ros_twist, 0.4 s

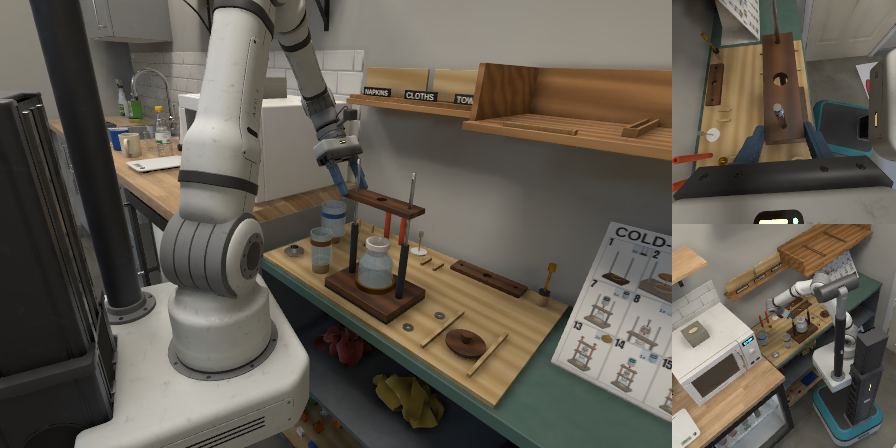R 416 226 264, 17 -55 -82, -96 -29 -1, 55. Base. Camera -2 -472 520, 43 81 -40, 89 -46 4

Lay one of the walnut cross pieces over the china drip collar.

twist: {linear: {x: 0.000, y: 0.001, z: -0.141}, angular: {x: 0.01, y: 0.00, z: 0.00}}
gripper: {position: 0.043}
cmd_vel: {linear: {x: 0.000, y: 0.000}, angular: {z: 0.000}}
